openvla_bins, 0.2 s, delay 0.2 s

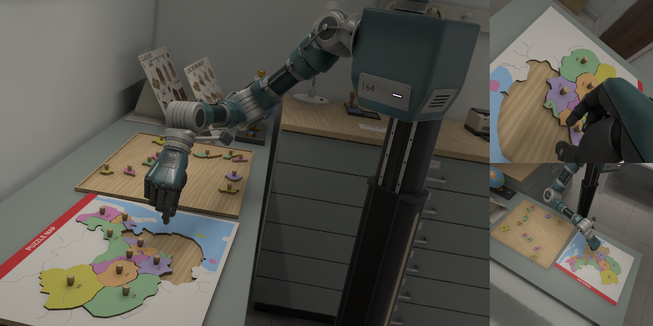R -164 113 1053, -14 93 34, -18 31 -93, 11, tips 15 29 124, 15 65 125, 6 43 74, -10 40 66, -21 39 59. Base. Camera 564, 14 -93 -33

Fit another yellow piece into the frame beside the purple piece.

128 128 128 128 128 128 29 128 128 128 128 128 128 128 128 128 128 128 128 128 128 128 111 110 128
